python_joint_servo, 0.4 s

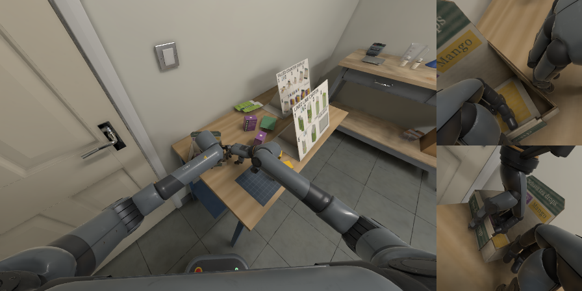R joints 16 39 -36 103 53 -41 -16, 569 -98 26, 18 20 -96, 61 75 26, 29, tips 17 25 124, 26 74 125, 6 68 124, -14 68 121. L joints 34 15 -49 85 18 -83 59, 563 10 11, -28 -4 -96, -96 -7 28, 7, tips 14 -24 124, 24 -49 118, 6 -45 64, -14 -42 57. Torso joints 686. Base. Camera 124 -2 639, 67 -3 -75, -4 -100 0
right.servo_j([0.282, 0.680, -0.621, 1.797, 0.930, -0.708, -0.287])
right.gripper.move(0.029)
right.move_thumb(0.017, 0.025, 0.124)
right.move_index(0.026, 0.074, 0.125)
right.move_middle(0.006, 0.068, 0.124)
right.move_ring(-0.014, 0.068, 0.121)
left.servo_j([0.590, 0.263, -0.847, 1.481, 0.319, -1.448, 1.032])
left.gripper.move(0.007)
left.move_thumb(0.014, -0.024, 0.124)
left.move_index(0.024, -0.049, 0.118)
left.move_middle(0.006, -0.045, 0.064)
left.move_ring(-0.014, -0.042, 0.057)
torso.move(0.686)
base.move(0.000, 0.000, 0.000)

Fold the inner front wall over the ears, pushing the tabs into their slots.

right.servo_j([0.297, 0.661, -0.631, 1.779, 0.917, -0.711, -0.279])
right.gripper.move(0.026)
right.move_thumb(0.016, 0.026, 0.124)
right.move_index(0.026, 0.069, 0.125)
right.move_ring(-0.015, 0.069, 0.121)
left.servo_j([0.590, 0.251, -0.862, 1.444, 0.320, -1.428, 1.035])
left.gripper.move(0.000)
left.move_thumb(0.018, -0.036, 0.122)
left.move_index(0.025, -0.059, 0.123)
left.move_ring(-0.013, -0.043, 0.057)
torso.move(0.685)
